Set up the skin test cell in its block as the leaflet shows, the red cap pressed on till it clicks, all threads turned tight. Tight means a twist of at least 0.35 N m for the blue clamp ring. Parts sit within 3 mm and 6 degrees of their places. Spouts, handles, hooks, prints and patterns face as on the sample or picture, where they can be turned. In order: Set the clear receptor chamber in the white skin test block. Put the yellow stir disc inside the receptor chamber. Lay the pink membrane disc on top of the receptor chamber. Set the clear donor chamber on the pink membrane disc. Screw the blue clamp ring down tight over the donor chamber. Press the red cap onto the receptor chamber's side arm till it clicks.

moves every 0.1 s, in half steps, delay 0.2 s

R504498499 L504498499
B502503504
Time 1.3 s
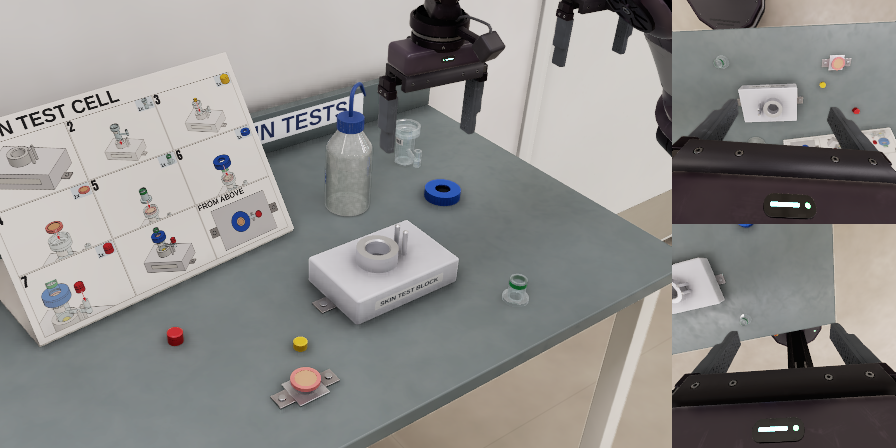C534 R603624555500600500588500547110e679553553 L535624486500600500412500453110e573548420

B506511513
B512522526
B518532539
L487506494 B523541549
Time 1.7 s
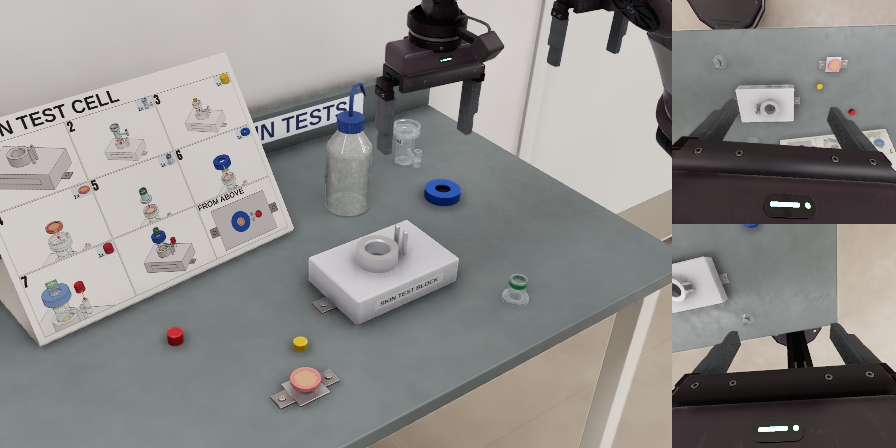C534 R599623553500600500587500549110e675553553 L533623483499600500413499451110e571548418

B525547555
R497500495 B526550559
B526550560
B525548557
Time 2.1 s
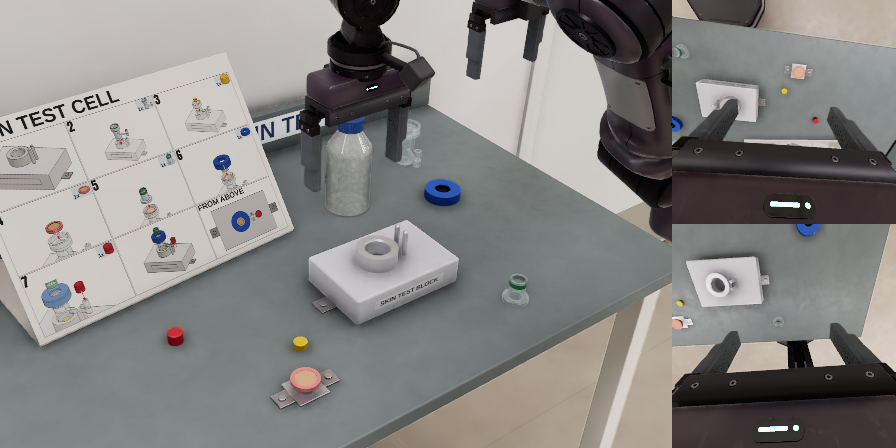C534 R563624541500600500578500562110e642553552 L508625462500600500422500438110e559548405

B523544552
B520537545
B515528535
B510518522
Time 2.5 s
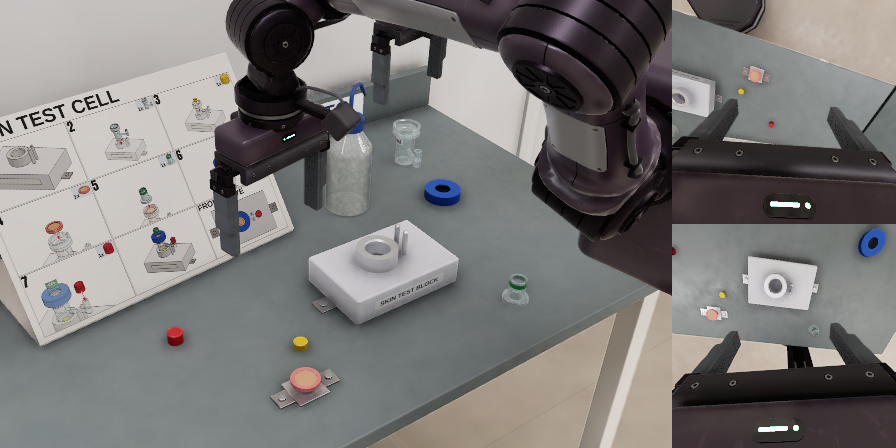C534 R528623520500600500567499575110e604553546 L488624432500600500433500425110e548548385

B505508509
hold
hold
hold
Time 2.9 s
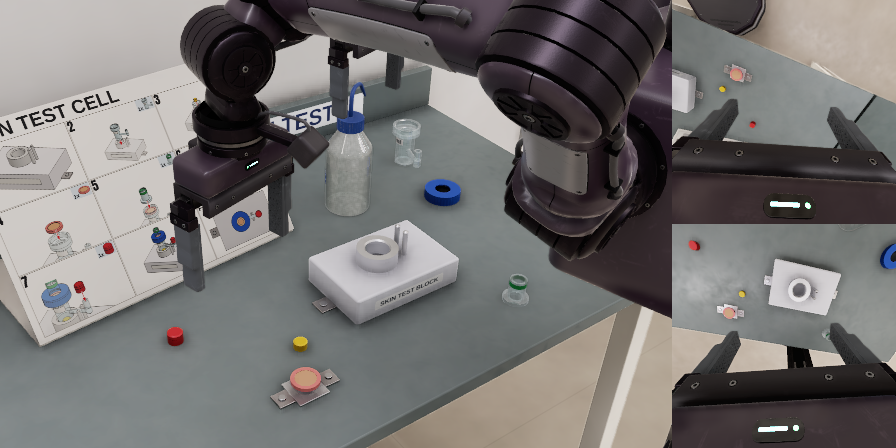C534 R517624512501600500562499578110e588553542 L482624422500600500438500422110e544548376

hold
hold
hold
hold
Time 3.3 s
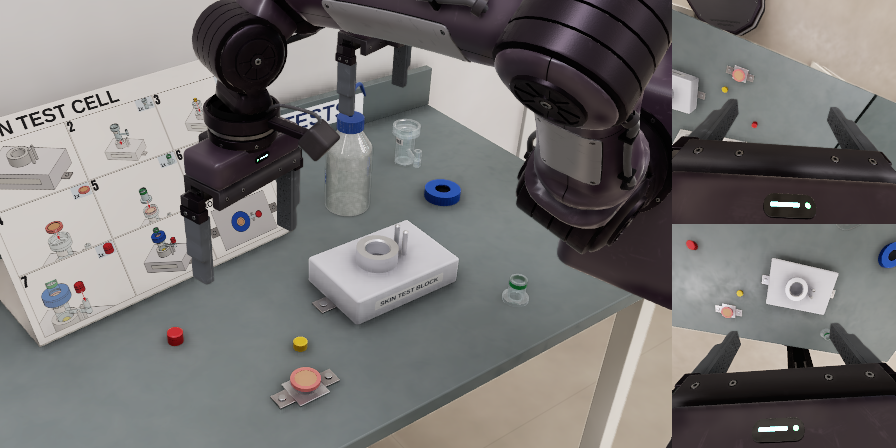C534 R519623513500600500562500578110e588553541 L483624423500600500438500422110e544548377

hold
hold
hold
R502492498e495494493 L502490498e495490503
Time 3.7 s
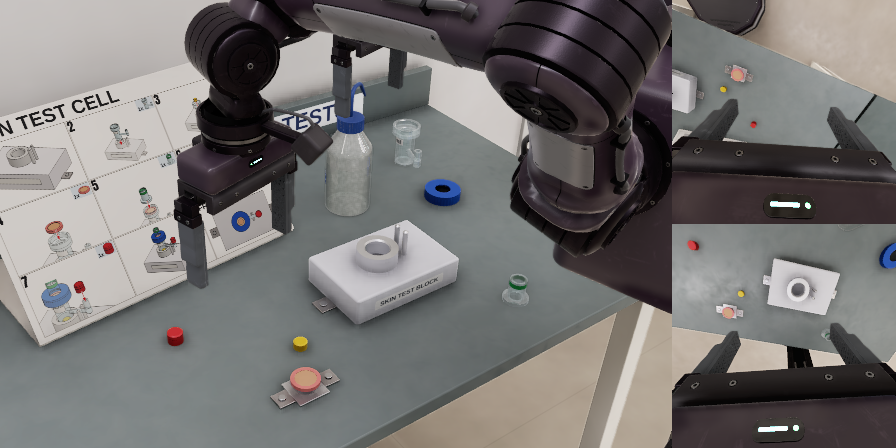C534 R518624513500600500562500578110e588553541 L483624423500600500438500422110e544548377

R502476498e495478495 L500476498e495474503
R502460500e497464495 L502460500e495462503
R504450501e496458493 L506450501e497456505
R506448501e496458493 L506448501e497454507
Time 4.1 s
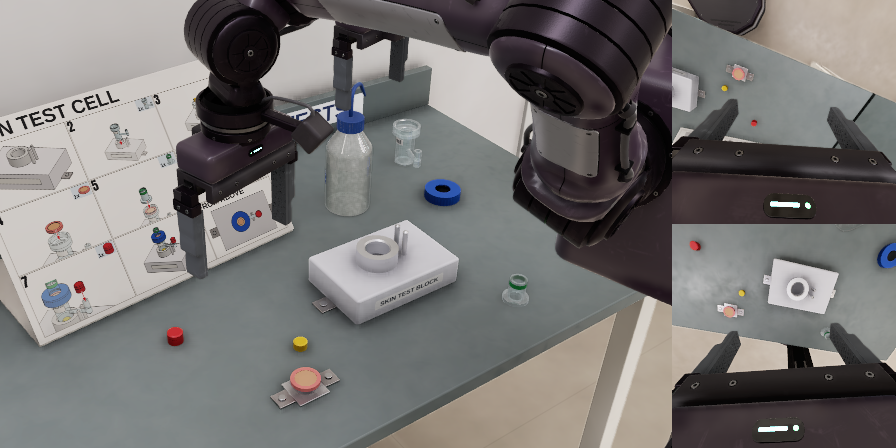C534 R518620512500600500562500578110e588550541 L482620423500600500438500422110e544545377

R506456501e495460495 L504454501e495456505
R504470501e494464499 L504468501e490462500
R502486500e494480501 L502486500e489478498
hold
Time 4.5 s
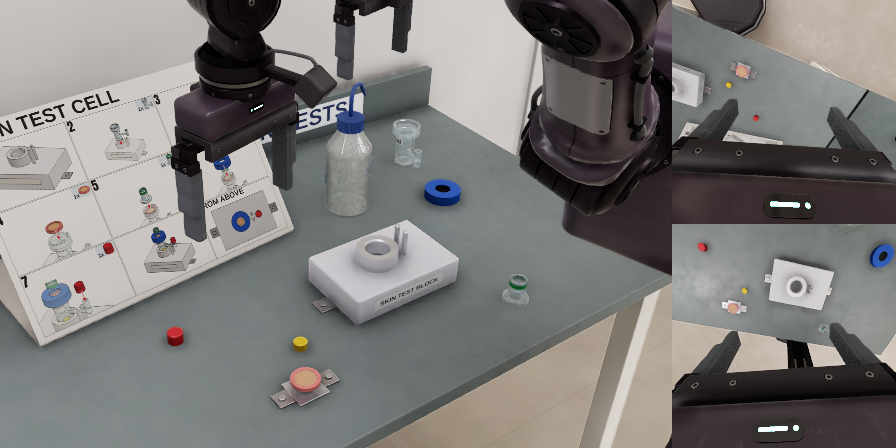C534 R518609513500600500562500578110e588541540 L483610423500600500438500422110e544536377

hold
L504496501
hold
R509498502500500500467
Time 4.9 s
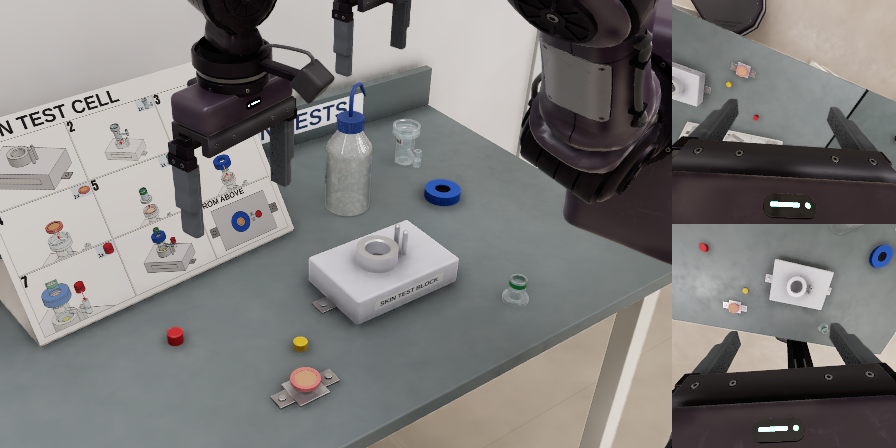C534 R518609512500600500562500578110e588538541 L482610423500600500438500422110e543533377

R520510517e513494512
R535522534e532490530
R553536553
R566546566
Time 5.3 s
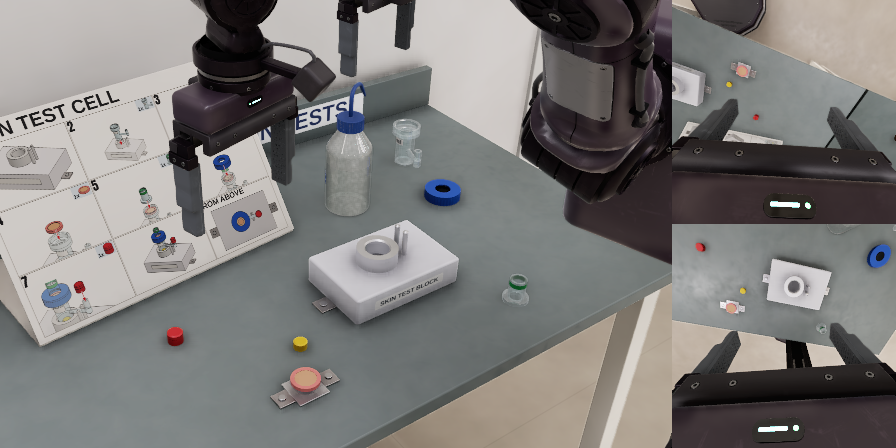C534 R520610515500600500562499578104e589537542 L483609423500600500438500422110e544533377

R569550572
R569550570
R568550568e561514553
R567550568e567504538
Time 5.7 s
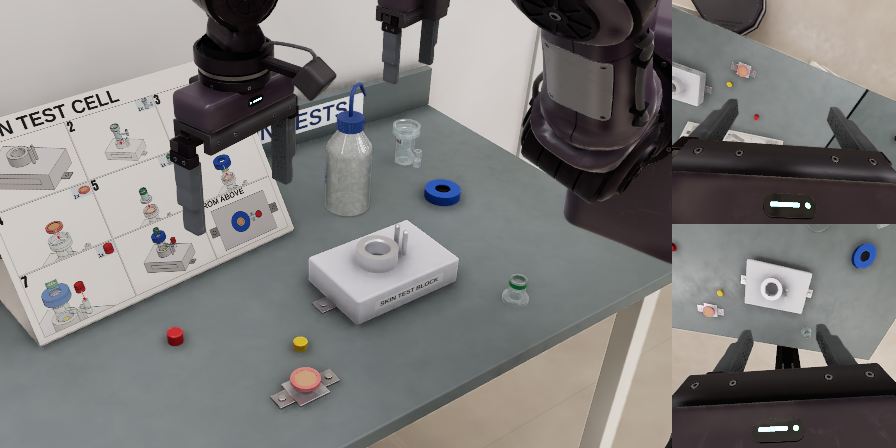C534 R533621529500600500562500578077e600540558 L483609423500600500438500422110e544533377

R563552571e562512537
R560552576500502500500e555526540
R551554582500506500500e549534539
R542556588500510500500e540542537
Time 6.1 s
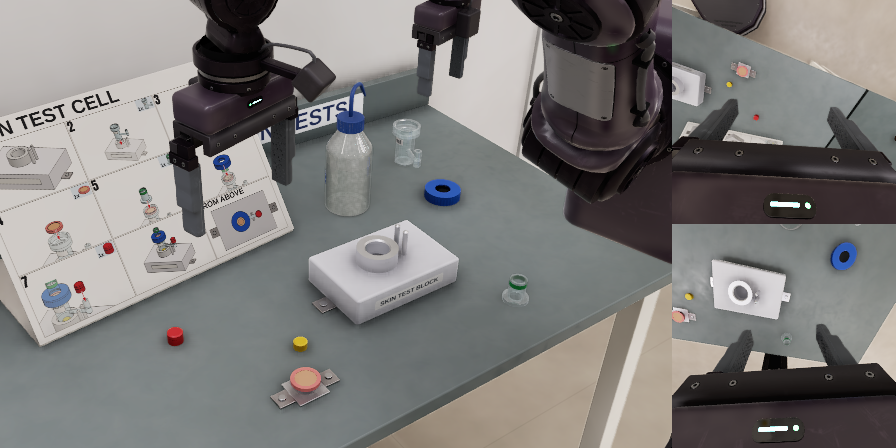C534 R547633545500600500562500578077e615544568 L483609423500600500438500422110e544533377

R530558590500514500500
R522556591502518500500
R512554591502520500500
R504554591500522502500e500546520
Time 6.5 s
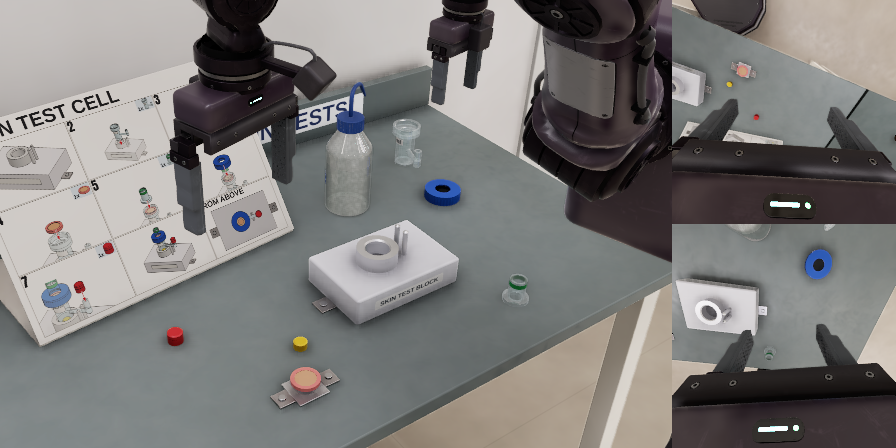C534 R555646565500600499569500572077e625552576 L483609423500600500438500422110e543533377

R493554591500524502500e487546517
R488552594502524500500e474548513
R480550594502522500500e461550510
R475550591500522500500e454548505
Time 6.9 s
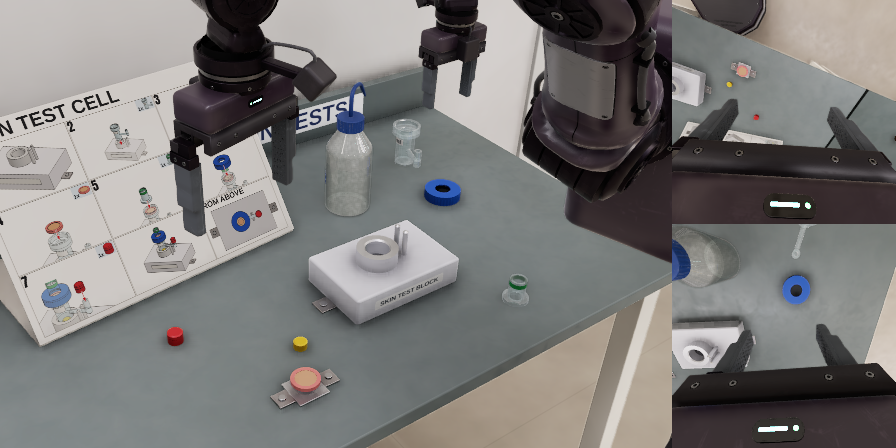C534 R554658585500600499581500559077e625562581 L483609423500600500438500422110e544533377

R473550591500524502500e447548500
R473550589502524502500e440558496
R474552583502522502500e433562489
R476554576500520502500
